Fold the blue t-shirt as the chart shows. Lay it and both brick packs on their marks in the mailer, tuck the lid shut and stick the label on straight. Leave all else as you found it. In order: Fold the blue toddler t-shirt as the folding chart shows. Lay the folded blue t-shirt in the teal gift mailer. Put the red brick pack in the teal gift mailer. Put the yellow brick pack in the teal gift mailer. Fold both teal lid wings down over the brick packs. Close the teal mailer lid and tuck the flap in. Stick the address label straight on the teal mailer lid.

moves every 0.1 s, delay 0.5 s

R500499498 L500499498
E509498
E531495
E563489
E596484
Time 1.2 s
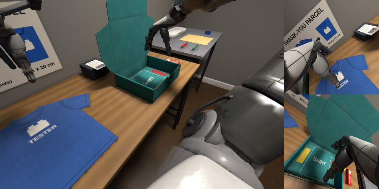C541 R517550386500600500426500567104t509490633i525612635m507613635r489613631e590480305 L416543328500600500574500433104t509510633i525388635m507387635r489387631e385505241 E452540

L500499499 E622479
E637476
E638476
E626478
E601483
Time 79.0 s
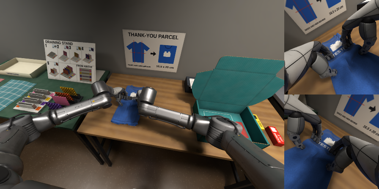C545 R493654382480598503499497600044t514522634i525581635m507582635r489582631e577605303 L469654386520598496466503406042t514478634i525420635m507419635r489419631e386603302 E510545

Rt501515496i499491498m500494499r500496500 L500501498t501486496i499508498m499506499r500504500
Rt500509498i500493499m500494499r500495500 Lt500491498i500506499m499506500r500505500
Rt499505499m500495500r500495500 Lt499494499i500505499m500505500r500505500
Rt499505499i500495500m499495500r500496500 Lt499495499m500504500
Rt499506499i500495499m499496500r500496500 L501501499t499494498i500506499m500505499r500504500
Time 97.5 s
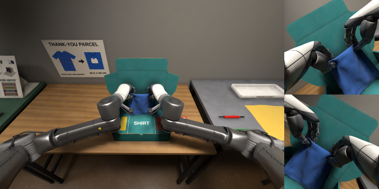C542 R512619377479583552483444581003t518545632i525564635m507565636r489560630e608608297 L485619377521583552482556419002t518454632i525436636m507435636r489441631e392610293 E500542

R500505484494500500500t501515494 L500505484495500500500t501485494
R500506485494500500500t501515494 L500506485494500501500t501485494e498497501
R500507487494500499500t501515494 L500507487493500501500t501485494e497495502
R500508488493500499500t501515494 L500507488493500500500t501485494e498497501
R500508488492500500500t501515494 L499508488493500500500t501485494
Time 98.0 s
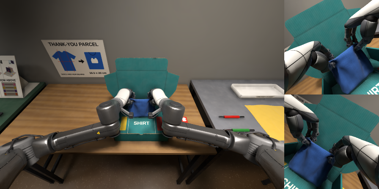C542 R512623370479586546483450585003t518545632i525564635m507565636r489560630e609609294 L485623370521587546483549415002t518454632i525436636m507435636r489441631e390611291 E500542

R500508489492500500500t501515494 L499509489492500500500t501485494
R500509489492500500500t501515494e502496502 L500509489492500500500t501485494
R500510490492500500500t501515494 L500510490492500500500t501484494m500507497
R501510490491500500500t501516494 L500510490491500501500t501484494
R501509490491500500500t501516494 L500509490491500501500t501484493r500501500
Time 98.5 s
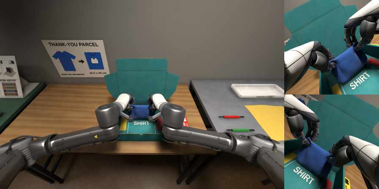C542 R512628363480591535483461591003t518545632i525564635m507565636r489559630e609610294 L485628363521591535483539409003t518455633i525436636m507435636r489441631e389610290 E500542

R501509491491500500500t501516494m499493497 L500509491491500500500t501484493i498513495m499508497
R500509491491500500500t501516493 L500509491491500500500t501484493
R500508491491500500500t501516493 L499508491491500500500t501484493
R500507491491500500500t501516493 L499508491491500500500t501484493
R500507492491500500500t501516493 L500508492491500500500t501484493
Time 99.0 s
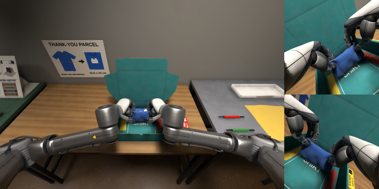C542 R512634357479596520483476596003t518545633i525563635m507565635r489559630e610609294 L485634357520596520483524404002t518455633i525436636m507435636r489441631e389610291 E500542

R500508492492500500500t501516493 L500507492492500500500t501484493
R501508492492500500500t501516493 L500507492492500500500t501484493e499494506
R501507492491500499500t501516493 L500507492491500500500t501484493e499493506
R500507493491500499500t501516493 L500507493491500500500t501484493e501496505
R500508493491500500500t501516493 L499508493491500500500t501484493
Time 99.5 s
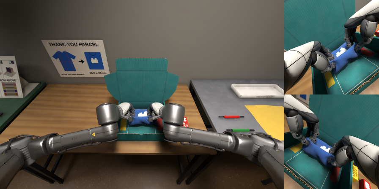C542 R512639352479598504483493598003t518545633i525563635m506565635r489559630e610608295 L485640352521598503483507402002t518455633i525437635m506436636r489442631e389609292 E500542

R501508493491500500500t501517493e500496504 L499509492491500500500t501483493
R501508493491500500500t501517493e500495504 L500508493491500501500t501483493
R500509493492500500500t501517493 L500508493491500501500t501483493
R500509493492500500500t501517493 L500508493492500500500t501483493
R501508493492500500500t501517493 L500508493493500500500t501483493
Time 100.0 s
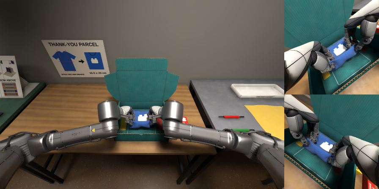C542 R512644347480597487483509598003t518544633i525563635m506564635r489559630e609607296 L485644347521597487483491402002t518455633i525437635m506436636r489442631e389607293 E500542

R501506494493500500500t501517493 L499507494493500500500t501483493
R500504495495500500500t501517493 L499505496495500500500t501483493
R500503497497500500500t501517493 L500503497497500500500t501483493
R500502498498500500500t501517493 L500502497498500500500t501483493
Rt501517493 Lt501483493
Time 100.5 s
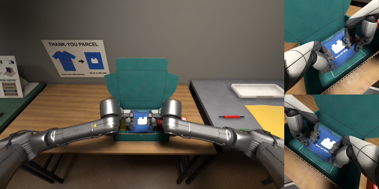C542 R512649343479594472483525595003t518544633i525563635m506564635r489559630e609607297 L485649343521594472483475405002t518455633i525437635m506436636r489442631e390607294 E500542

Rt501517493 Lt501483493
Rt501517493 Lt501483493
Rt501517493 Lt501483493
Rt501517493 Lt501483493
Rt501517493 Lt501483493
